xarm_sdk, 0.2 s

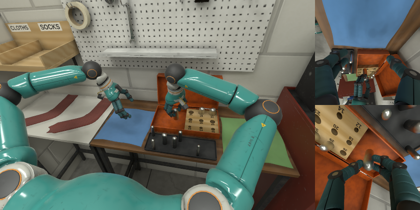R 550 -130 111, 28 1 -96, -60 78 -17, 17, tips 0 -17 145, 12 18 146, -12 16 147. L 531 92 132, 18 -42 -89, 98 8 16, 90, tips 0 54 146, 12 -53 147, -12 -53 147. Base. Camera -34 -179 596, 77 18 -61, 17 -98 -7
right.set_servo_cartesian([550.0, -129.5, 110.9, -169.9, 13.2, -139.9])
right.set_gripper_position(115)
right.move_thumb(0.0, -17.2, 145.0)
right.move_index(11.5, 17.6, 146.5)
right.move_middle(-11.5, 16.1, 146.7)
left.set_servo_cartesian([531.0, 91.6, 131.9, 169.9, 25.2, 90.4])
left.set_gripper_position(604)
left.move_thumb(0.0, 53.9, 145.6)
left.move_index(11.5, -52.8, 146.5)
left.move_middle(-11.5, -52.9, 146.5)
base.move(0.0, 0.0, 0.0)

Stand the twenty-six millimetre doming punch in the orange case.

right.set_servo_cartesian([581.4, -155.0, 108.0, -169.6, 13.3, -139.9])
right.set_gripper_position(17)
right.move_thumb(0.0, -4.4, 139.2)
right.move_index(11.5, 6.3, 142.0)
right.move_middle(-11.5, 4.1, 142.5)
left.set_servo_cartesian([530.9, 91.7, 132.2, 169.9, 25.2, 90.4])
left.set_gripper_position(606)
left.move_thumb(0.0, 54.1, 145.5)
left.move_index(11.5, -52.8, 146.3)
left.move_middle(-11.5, -53.2, 146.5)
base.move(-0.2, 0.1, 0.0)
